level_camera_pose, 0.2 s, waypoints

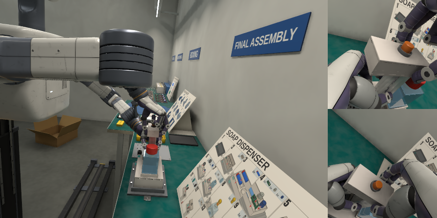R -10 249 681, 1 100 -6, 100 -1 6, 37, tips 15 21 124, 24 73 125, 6 73 125, -10 43 56, -22 42 51. L -9 324 688, 7 44 -90, -100 0 -7, 11, tips 15 -28 124, 15 -64 125, 6 -45 62, -10 -42 56, -22 -41 51. Base. Camera 447, 3 22 97, 99 -12 0
R498562420501600494600499506037t500500500i500500500m500500500r500500500l500500500 L498581422507544410400500493011t500500500i500500500m500500500r500500500l500500500 B500500500

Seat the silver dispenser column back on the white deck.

R497563420501600494600500506041t500497500i500503500m500503500 L498581422507544410400500493000t505458479i508539478r500501500
